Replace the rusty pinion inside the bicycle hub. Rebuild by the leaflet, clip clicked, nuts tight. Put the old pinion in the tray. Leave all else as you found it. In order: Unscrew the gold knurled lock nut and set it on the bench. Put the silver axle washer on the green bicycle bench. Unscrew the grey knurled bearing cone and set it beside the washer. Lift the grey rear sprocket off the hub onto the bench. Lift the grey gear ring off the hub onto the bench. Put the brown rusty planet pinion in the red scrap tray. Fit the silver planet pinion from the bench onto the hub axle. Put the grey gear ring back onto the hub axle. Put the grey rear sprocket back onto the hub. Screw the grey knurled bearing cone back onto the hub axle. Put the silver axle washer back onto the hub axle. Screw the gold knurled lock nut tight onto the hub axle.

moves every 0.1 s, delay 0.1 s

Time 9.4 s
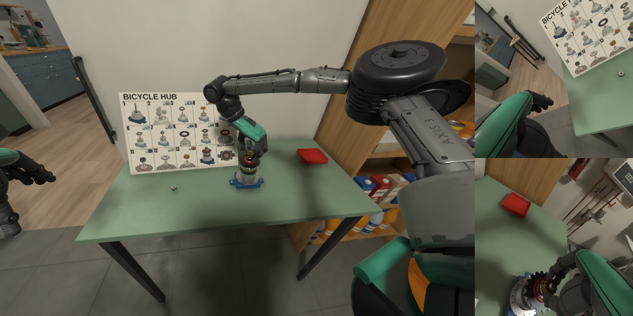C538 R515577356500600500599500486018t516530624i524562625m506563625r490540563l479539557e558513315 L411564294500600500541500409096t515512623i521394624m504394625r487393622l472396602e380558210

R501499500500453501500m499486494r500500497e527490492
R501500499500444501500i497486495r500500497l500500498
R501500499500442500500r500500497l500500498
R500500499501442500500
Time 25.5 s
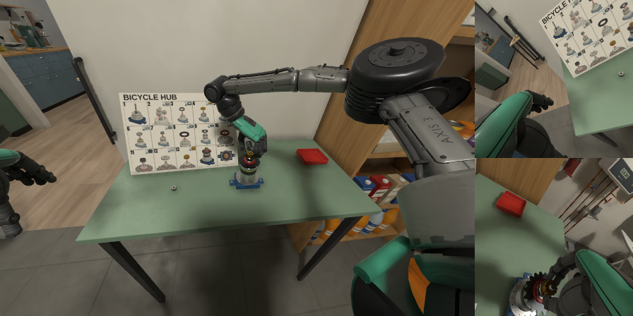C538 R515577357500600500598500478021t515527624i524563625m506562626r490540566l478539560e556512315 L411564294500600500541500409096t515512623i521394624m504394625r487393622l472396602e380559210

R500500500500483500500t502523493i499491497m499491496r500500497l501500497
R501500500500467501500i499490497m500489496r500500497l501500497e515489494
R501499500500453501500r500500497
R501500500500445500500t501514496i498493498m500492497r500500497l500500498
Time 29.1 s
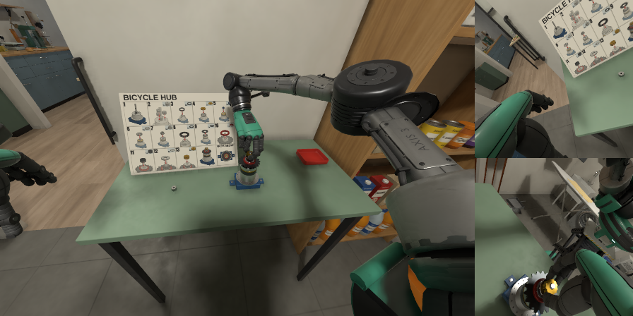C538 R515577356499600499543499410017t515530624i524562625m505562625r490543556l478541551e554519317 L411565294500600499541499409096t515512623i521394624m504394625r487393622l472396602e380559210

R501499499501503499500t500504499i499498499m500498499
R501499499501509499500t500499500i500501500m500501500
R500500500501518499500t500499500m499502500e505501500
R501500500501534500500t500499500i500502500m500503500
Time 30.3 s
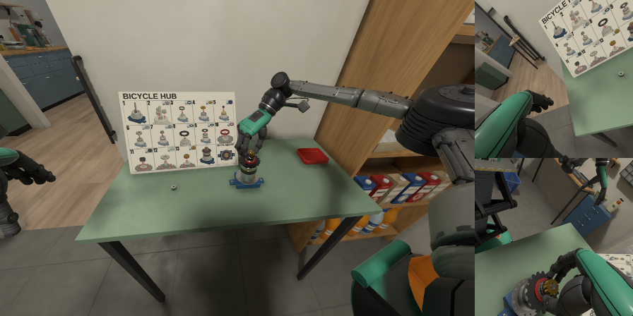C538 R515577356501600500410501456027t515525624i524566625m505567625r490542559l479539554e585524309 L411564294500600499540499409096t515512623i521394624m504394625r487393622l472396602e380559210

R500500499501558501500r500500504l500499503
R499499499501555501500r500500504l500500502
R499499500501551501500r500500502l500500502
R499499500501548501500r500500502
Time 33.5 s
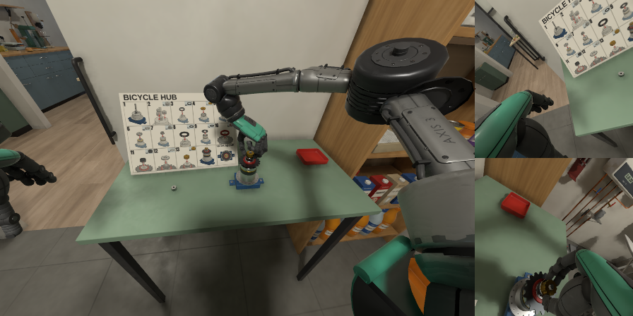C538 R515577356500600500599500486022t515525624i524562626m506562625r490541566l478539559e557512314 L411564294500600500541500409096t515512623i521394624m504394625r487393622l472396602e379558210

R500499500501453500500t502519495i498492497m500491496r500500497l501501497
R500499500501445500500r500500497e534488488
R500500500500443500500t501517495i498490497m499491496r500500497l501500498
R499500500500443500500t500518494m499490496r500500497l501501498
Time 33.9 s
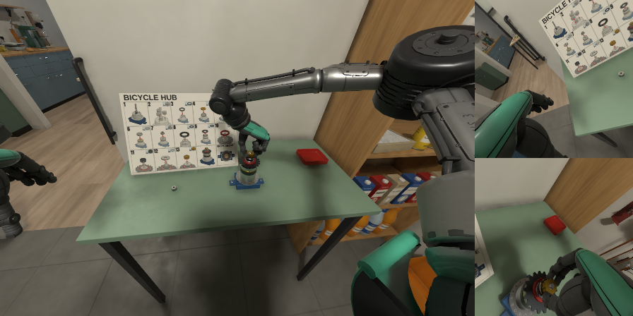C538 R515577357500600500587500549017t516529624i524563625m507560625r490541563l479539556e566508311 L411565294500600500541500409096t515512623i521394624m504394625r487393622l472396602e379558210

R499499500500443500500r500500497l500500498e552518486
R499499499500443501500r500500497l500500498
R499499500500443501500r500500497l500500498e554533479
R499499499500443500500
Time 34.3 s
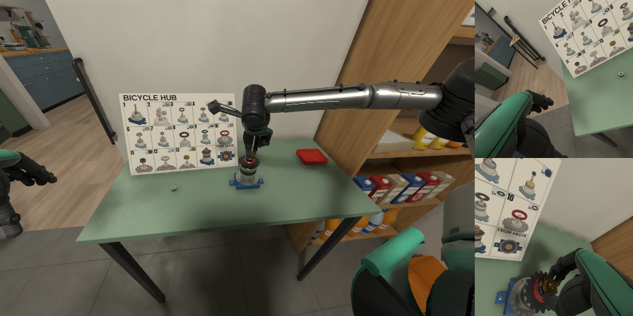C538 R515577357500600500525500597017t516530624i523563625m506561625r490540559l479540554e586514305 L411565294500600500541500409096t515512623i521394624m504394625r487393622l472396602e379558210

R499500499500443500500
R499500499500446500500t500517495r500501498l500501499
R500499498499448501500
R500499498499450501500
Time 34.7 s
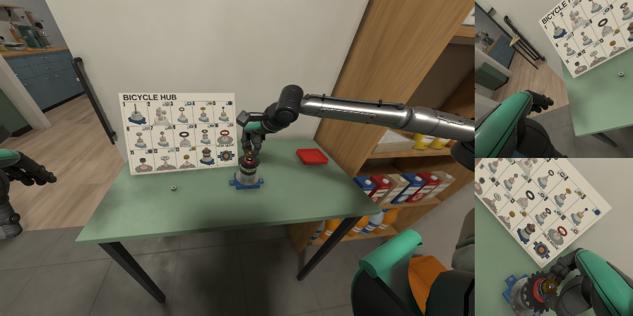C538 R515577357501600500449500586017t515530624i523563625m506561625r490541557l479541552e602525296 L411564294500600499541500409096t515512623i521394624m504394625r487393622l472396602e379558210

R500500498499452501500r499501499l500501499
R500500498499452501500
R500500498499450500500
R500500498499448500500
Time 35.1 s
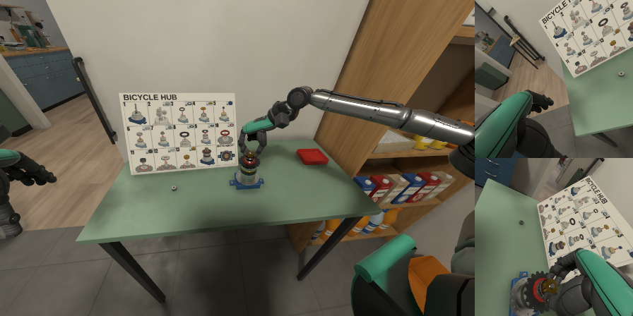C538 R515577357500600501406500535017t515530624i523563625m506561625r490542556l478542551e603528296 L411565294500600499541500409096t515512623i521394624m504394625r487393622l472396602e379558210

R501500498499445500500
R501499498498443500500e462495528
R501499499498442500500
R501499499499442500500
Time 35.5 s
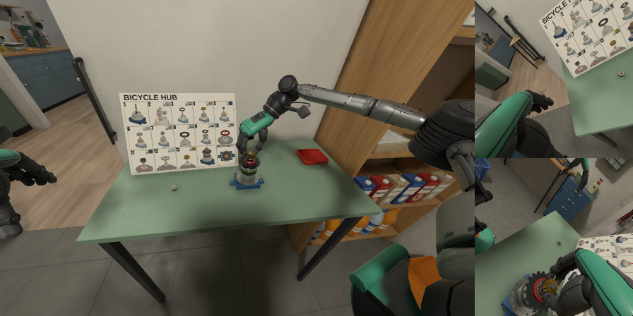C538 R515578357500600500413500451017t515530624i523563625m506561625r490542556l478542551e588527308 L411565294500600500541500409096t515512623i521394624m504394625r487393622l472396602e380558210

R501499499500442500500e448499524
R501499499500443500500t500514496i499492498m500491496r500501500e447493519
R501499499500443499500t500511497i500493498m500492497 L501499499
R501499499500443499500e455495509
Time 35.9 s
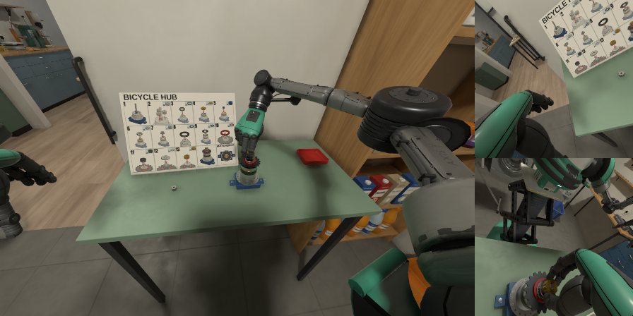C538 R515577357499600500465500406017t514529624i523563625m506561625r490543556l478542551e572526315 L411565294500600499541500409096t515512623i521394624m504394625r487393622l472396602e380558210

R501500499500444499500i499494498e458482504
R501499499500448499500e466471498
R502499500500467499500
R501499500500487500500t500513496m500492496
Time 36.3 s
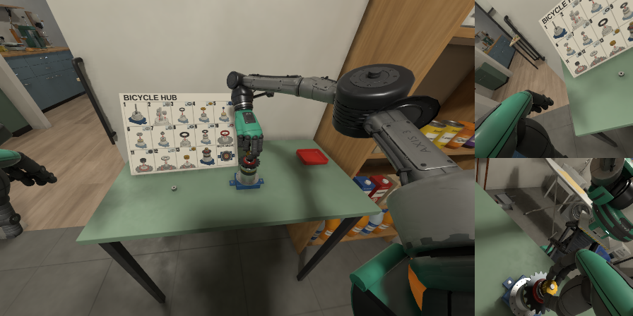C538 R515577357500600500539500408018t514528624i524562625m506560625r490543556l478542551e556520317 L411565294500600500541500409096t515512623i521394624m504394625r487393622l472396602e380558210

R501500500500498500500t501516495i499493498m500492496
Rt501518494m500491495
Rt501514496i499494498m500492497
R501499500500501500500t500505499i500498499m500497499
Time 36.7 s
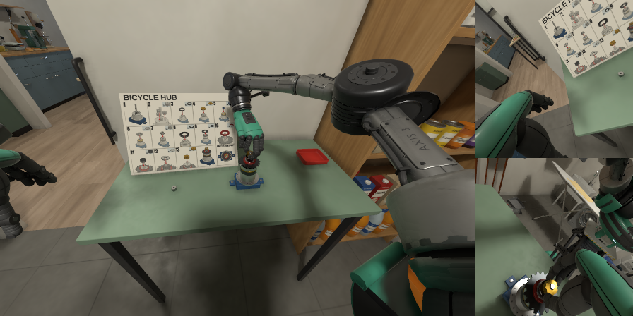C538 R515577357500600500543500410017t514529624i524562625m506560625r490543556l478542551e554518317 L411565294500600499541500409096t515512623i521394624m504394625r487393622l472396602e380558210

R501499500500503500500t500499500i500501500m500501500
R501499500500510500500t500498500i500502500m500501500e502499501
R501500500500518500500t500498500i500502500m500502500
R500500500501533500500t501498500i500503500m500502500
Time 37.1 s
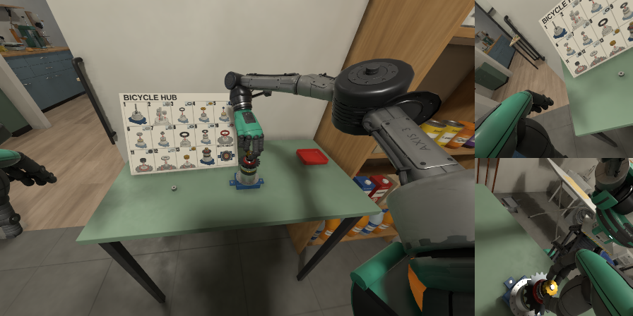C538 R516577357500600500535499406022t513526624i524563625m506562625r490543556l478542551e554518317 L411565294500600499541500409096t515512623i521394624m504394625r487393622l472396602e380558210

R500500500501547501500t501498500i500503500m500502500
R501500500500555501500
R501499500500556501500t500501500
R500499500500556501500t500501500e552508488
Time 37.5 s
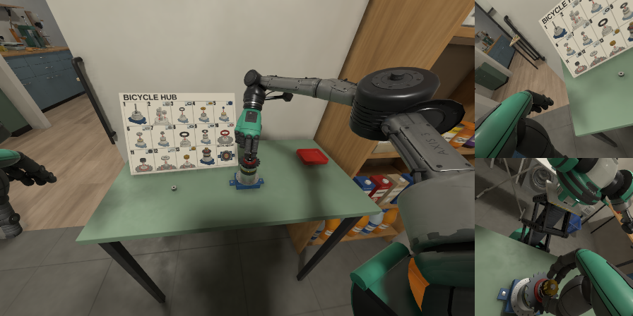C538 R516577357501600500471500404026t514524624i524566625m506565626r490543556l478542551e564520316 L411565294500600500541500409096t515512623i521394624m504394625r487393622l472396602e379558210

R500498499500557501500e557511482
R500499499500557501500
R500498499500557501500
R500499499500556501500m500499499
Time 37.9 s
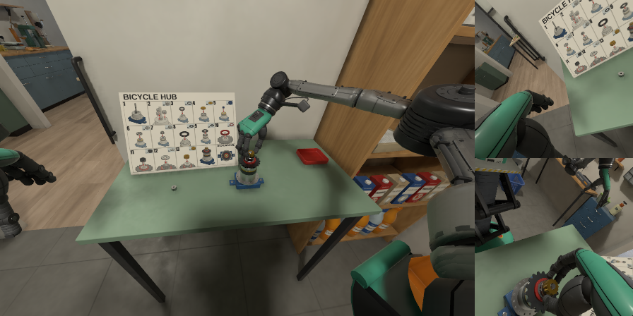C538 R516577357501600500412501453026t514525624i524567625m506565626r490543556l478542551e585523309 L411564294500600500540500409096t515512623i521394624m504394625r487393622l472396602e379558210

R500499499501556501500e539504471
R500499499501554501500
R499499499501551501500m500498499
R499500499501548501500m500498499
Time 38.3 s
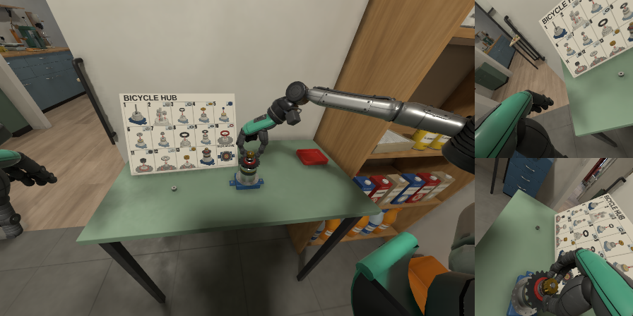C537 R516577357501600499404501527026t514525624i524567625m506566625r490543556l478542551e600525299 L411565294500600500541500409096t515512623i521394624m504394625r487393622l472396602e379558210

R499499500501547501500m500497499
R499499499501548500500e503505499
R499499499501551500500
R499499500501553500500
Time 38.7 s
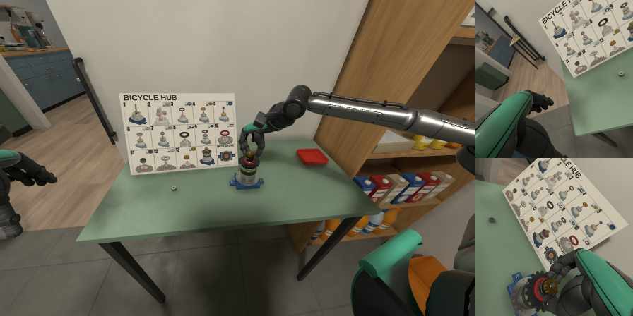C538 R515577356500600499441501581026t514525624i524567625m506565625r490543556l478542551e604527295 L411565294500600499541500409096t515512623i521394624m504394625r487393622l472396602e379558210

R498498500501555500500
R498499500501556499500m499498500
R499499499501556499500
R499499499500556499500e453481525
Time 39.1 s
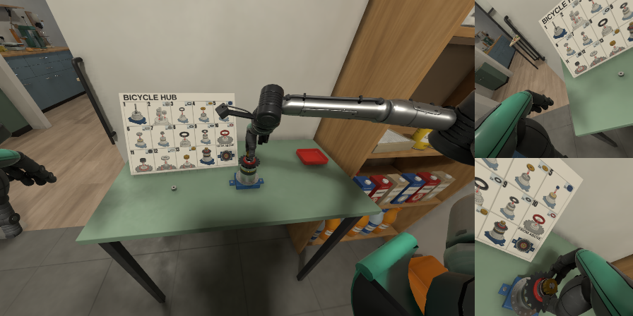C538 R515577357499600500514501599025t514525624i524567625m505564625r490543556l478542551e595522302 L411564294500600500541500409096t515512623i521394624m504394625r487393622l472396602e379558210

R499499499500556499500m500499500e448480522
R499499500500557499500m501500500
R500499500500556499500m501501500e452494516
R500500499500556499500e455490510
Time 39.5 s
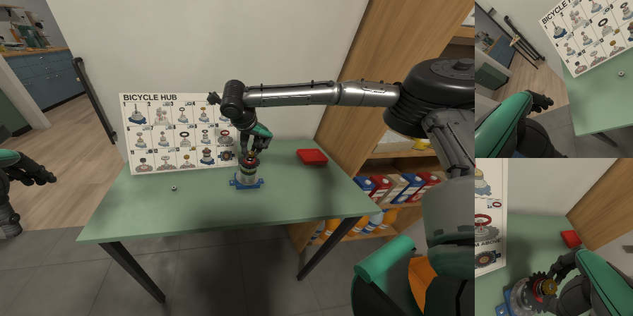C538 R515577357499600500580501560025t514525624i524567625m505563625r490543556l478542551e576516311 L411565294500600500541500409096t515512623i521394624m504394625r487393622l472396602e380558210

R500500499500556499500m500502500r500500501l500500501e457486505
R499498500500550499500i500501500m500504500r500499502l500498504
R499498500499530500500r500498506l500499503
Rt501500500r500499504l501498505
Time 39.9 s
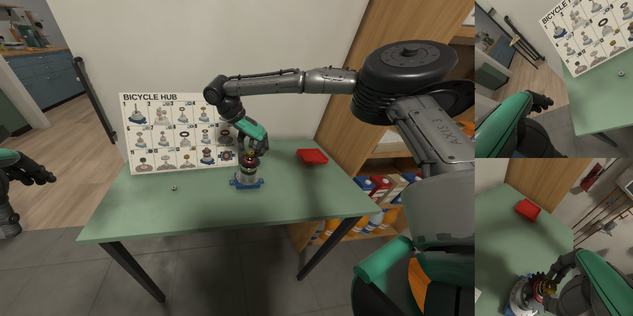C538 R515577357500600500600500492027t514525624i524567625m506567625r490542558l478540553e560512314 L411564294500600500541500409096t515512623i521394624m504394625r487393622l472396602e380558210

R501500499500501500500l501500503
Rr500500502l500500503
Rl500500502
Rt500503500i500497500m501497500r500499504l501499503
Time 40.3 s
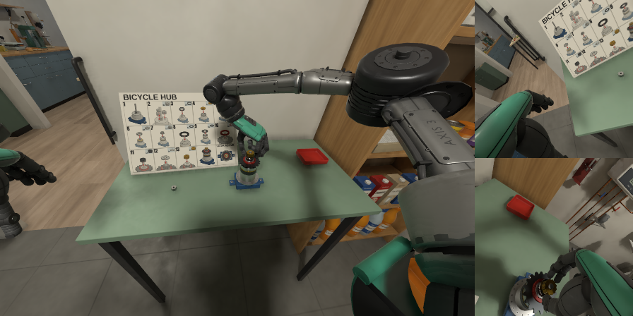C538 R515577356500600500599500488028t515525624i524568625m506568625r490541562l478540557e559513315 L411564294500600500541500409096t515512623i521394624m504394625r487393622l472396602e379558210

R500499501500499500500t500504500i500496500m501496500l501499502
Rt500504500m500496500
R501499500500499500500t500499500i500496500m500496500
R500500500500498500500i500496500m500496500
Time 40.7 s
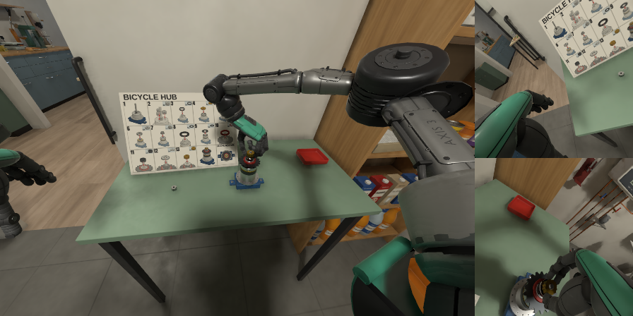C538 R515576357500600500599500489021t515528624i524564625m506564625r490540566l479539560e559513315 L411564294500600499541500409096t515512623i521394624m504394625r487393622l472396602e380558210

R500500500500497500500i500501500m500495500
R500500500500495500500t500502500i499499500m500499500
R500499500500489500500t501510498i499495499m500496498r500500499l500500499
R499500500500480500500t501516496i499492498m499494497r500500497l501500497e509493496
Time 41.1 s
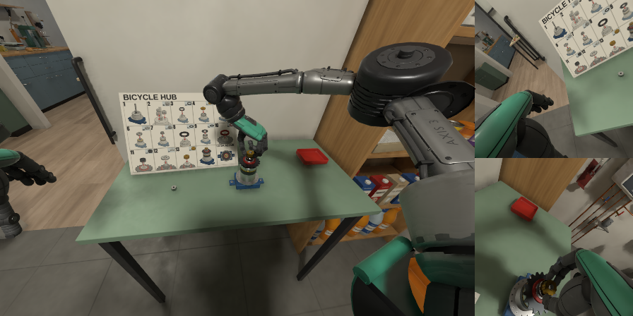C538 R515577357500600500600500495021t515527624i524563625m506561626r490540566l479539560e559513315 L411564294500600500541500409096t515512623i521394624m504394625r487393622l472396602e379558210

R499500500500465500500
R500499499500452500500t501515496i499491497m500492497r500500497l501500497
R500499499500446500500i498491497r500500497l501500497e539495488
R500499500500445500500t501517495i498490497m500491496
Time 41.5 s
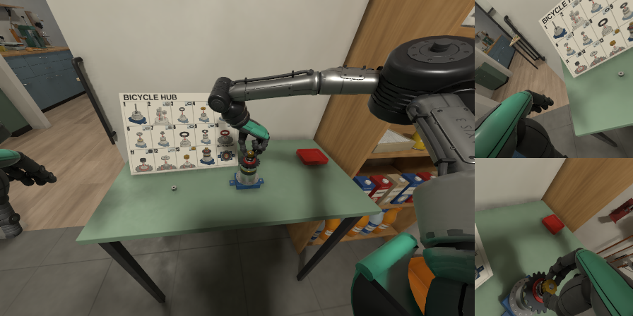C538 R515577357500600500588500547017t516529624i524562625m506561625r490540562l479539556e567511312 L411565294500600499541500409096t515512623i521394624m504394625r487393622l472396602e380558210

R499499500500444500500t500519494i498489497m499490496r500500497l500500498
R499500499500444501500t500520493i498489496l500500498
R499500499500444501500r500501497
R500499499500445500500l500501498
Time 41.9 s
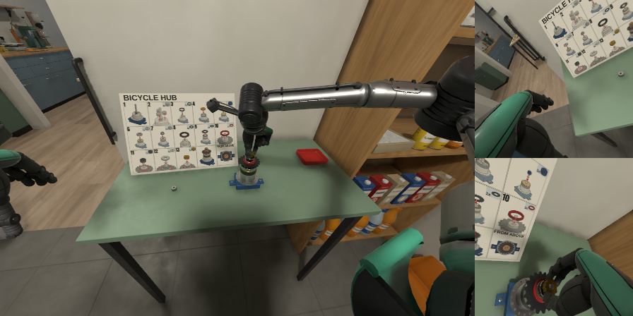C538 R515577357500600500530500595017t515530624i524562625m506561625r490540559l479539553e585514306 L411565294500600499541499409096t515512623i521394624m504394625r487393622l472396602e379558210

R500499499500445500500t501519494
R500500499499445501500
R500500499499447501500i498488496m500489495r499501499l500501499
R501500499500450501500
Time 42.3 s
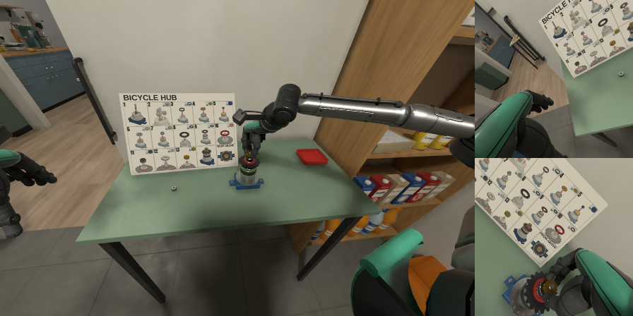C538 R515577357501600500454501589017t515530624i524562625m505561625r490541557l479540552e601524297 L411565294500600499541499409096t515512623i521394624m504394625r487393622l472396602e379558210

R501500499499452501500
R501499499499452501500r500502499l500501500
R501500499499450501500
R501500499499448501500
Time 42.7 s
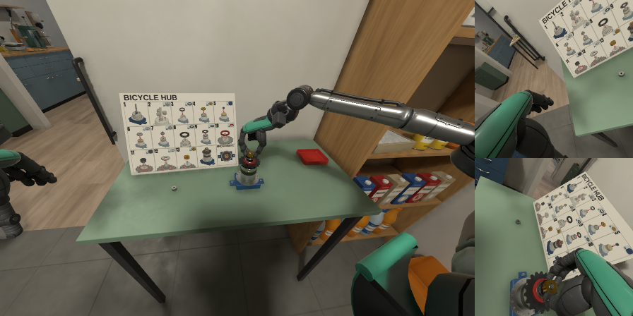C538 R515577357501600501408500540017t515530624i524562625m506561625r490543556l478541551e604528295 L411565294500600499541500409096t515512623i521394624m504394625r487393622l472396602e380558210

R501500499498447500500
R501499499498445500500
R501499500498444500500e458495528
R501499500499444500500
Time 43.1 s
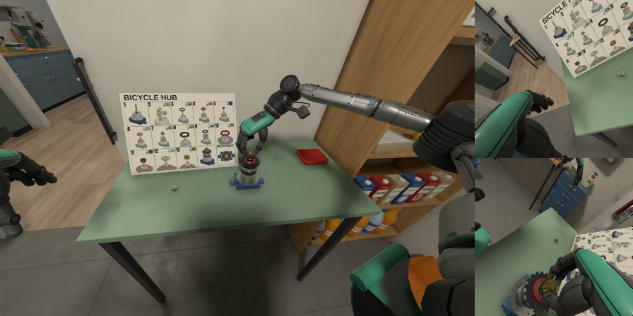C538 R516577357500600501406501467017t515530624i524562625m506561625r490543556l478542551e594528304 L411565294500600500541500409096t515512623i521394624m504394625r487393622l472396602e380558210

R501499500499444500500
R501500500499444500500e447499522
R501500500499444499500e448495516
R501499500500444499500
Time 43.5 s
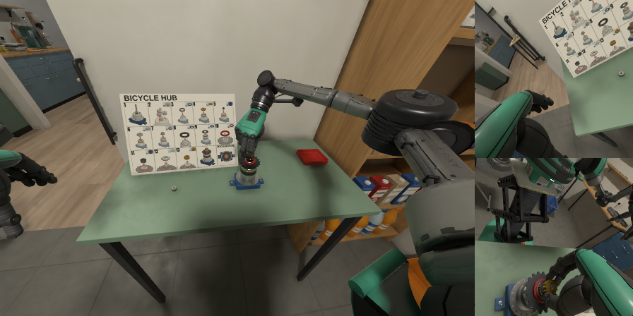C538 R515577357499600500457500410017t515530624i524562625m506561625r490543556l478542551e575527314 L411565294500600499541500409096t515512623i521394624m504394625r487393622l472396602e380558210

R500500499500444499500e458487505
R500500499500445499500e461473500
R500498500500457499500e470471496 Le500501500
R500495500500477499500
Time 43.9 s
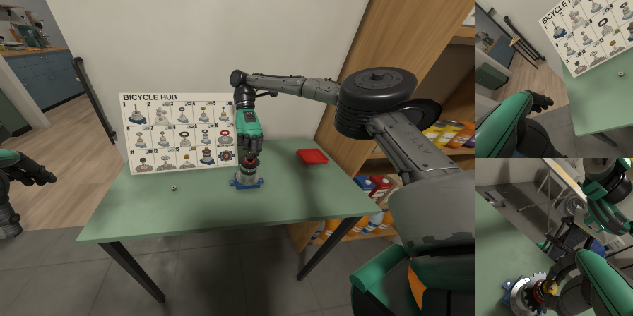C538 R515577357500600500532500405017t514530624i524561625m506561625r490543556l478542551e557521317 L411565294500600499541500409096t515512623i521394624m504394625r487393622l472396602e379558210

R500496500
hold
hold
hold
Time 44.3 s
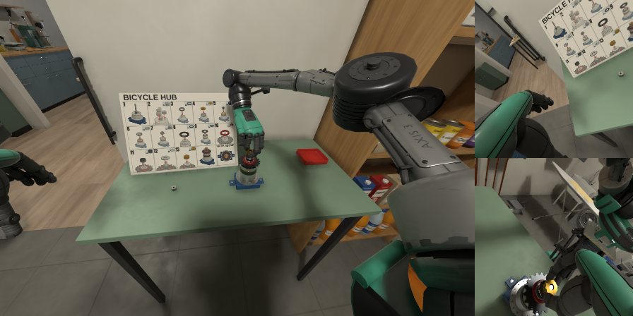C538 R515575357500600500543500410017t514530624i524561625m506561625r490543556l478542551e553517316 L411564294500600499541500409096t515512623i521394624m504394625r487393622l472396602e379558210

hold
R500491500500508500500t503519494m500491496e500493497
R499484497500516500500e502491498
R490481486500520500500t503517495i498490497e511492496
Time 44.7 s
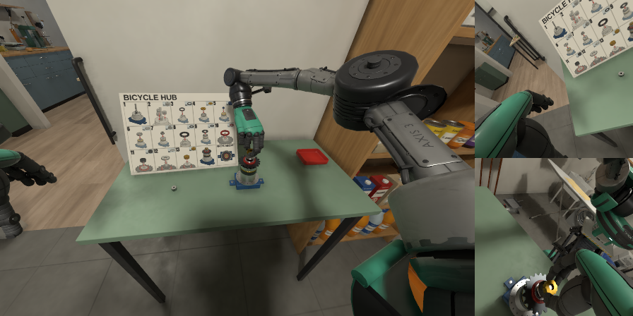C538 R515572357500600500533500406017t514529624i524561625m506561625r490543556l478542551e554515316 L411565294500600500541500409096t515512623i521394624m504394625r487393622l472396602e380559210

R480488473500520500500t502517495m500492497
R471499464500520500500
R468513460500521501500t501516495e520507500
R469525460499521501500
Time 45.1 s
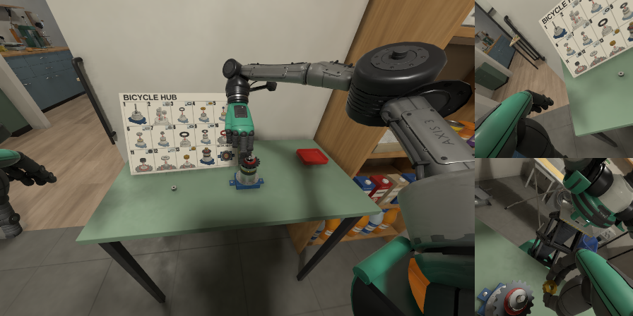C538 R506571346501600501509501400017t515529624i523562625m506561625r490543556l478542551e558513315 L411564294500600500541500409096t515512623i521394624m504394625r487393622l472396602e379558210

R472533464499521501500e517518503
R476541469500521501500e514519503
R480547474500521501500e513526504
R485552480499520501500e513528503
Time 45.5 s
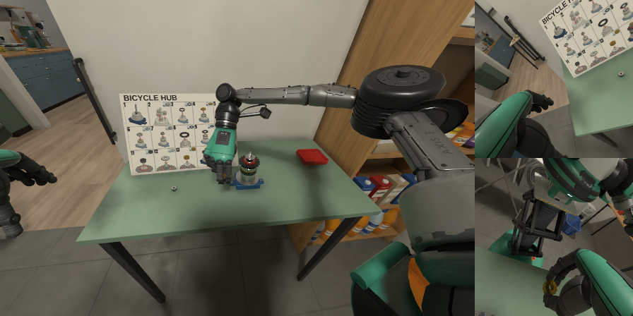C538 R495585332501600501480501402017t515529624i523562625m506561625r490543556l478542551e564519316 L411565294500600500541500409096t515512623i521394624m504394625r487393622l472396602e379558210

R489552487500520501500
R494544493500521501500
R498534496500521501500
R500524498500521501500
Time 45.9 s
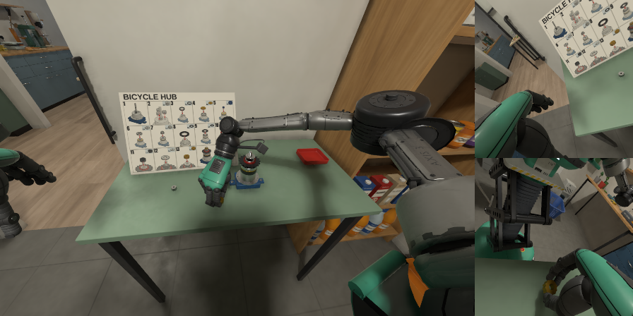C538 R491605327501600499449500414017t514529624i523562625m506561625r490543556l478542551e570530316 L411564294500600500541500409096t515512623i521394624m504394625r487393622l472396602e380558210

R500517499501519501500
R500509500501512501500e509500497
hold
R500501500500501500500
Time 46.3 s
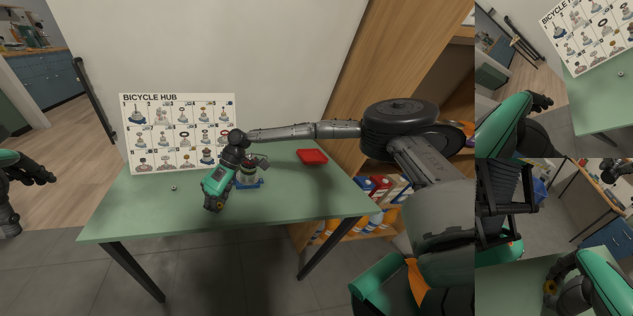C537 R491610327500600500435500424017t514529624i523561625m506561625r490543556l478542551e574531315 L411565294500600500541500409096t515512623i521394624m504394625r487393622l472396602e379559210

hold
hold
Rt502513497i499493498m500495498
R501500500500500500500t500504499i500498499m500498499
R501499500t500499500i500501500m500501500
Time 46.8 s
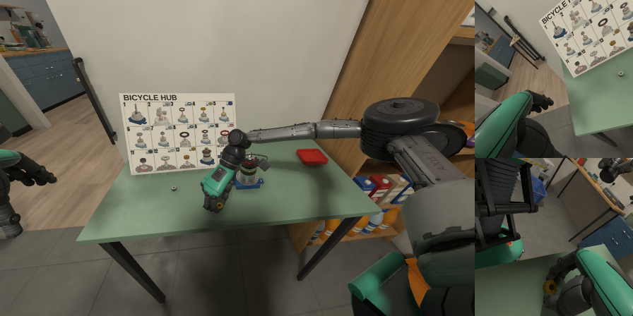C538 R491610327500600500434500425018t514529624i524561625m506561625r490543556l478542551e574531315 L411565294500600499541500409096t515512623i521394624m504394625r487393622l472396602e379559210

Rt500499500i500501500m500501500
R500496500t500498500i499502500m500502500
R500492500500502500500t500498500i500502500m500502500
R500483500500508500500t500495500i500507500m500507500r500499501l500499501
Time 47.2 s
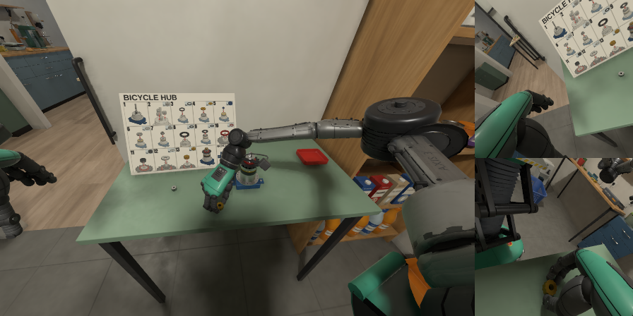C538 R491609327500600500434500425022t514526624i523564625m506563625r490543556l478542551e574531315 L411565294500600499541500409096t515512623i521394624m504394625r487393622l472396602e380559210

R500477500500514500500t501495500i500507500m500508500r500499502l500500503
R500482499500512500500t501497500r500498506l500499503
Rt501500500i500502500r500499504l501497504
Rr500499507l501498504
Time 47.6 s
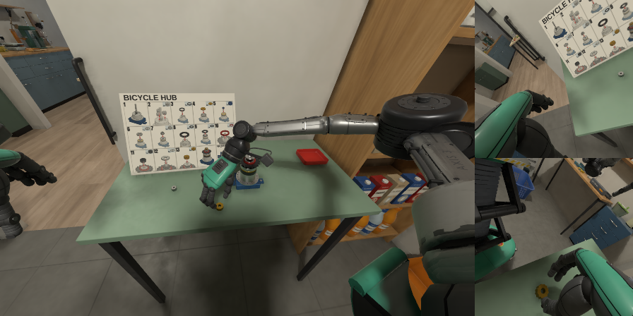C538 R491602327500600500423500436034t515522624i523571625m506571625r490541560l478541554e579528313 L411565294500600500541500409096t515512623i521394624m504394625r487393622l472396602e379559210

Rl500500503
Rr500500501l501500501
Rt500496501i500505501m500496498
Rt500486502i498517502m499483487r500500499l501499500
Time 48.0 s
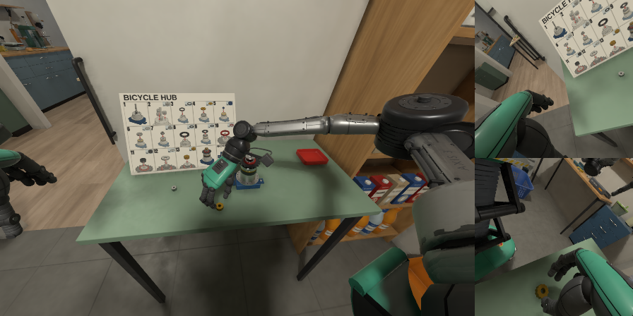C538 R491602327500600500423500436034t515522624i524571626m506571625r490541564l479539557e579528313 L411565294500600499541500409096t515512623i521394624m504394625r487393622l472396602e380559210

Rt500475500i495527500m499474469r500500501l500500501
Rt500472498i493527497m500478461r500500502l500500502
Rt500479497i494517496m501491470
Rm501499482
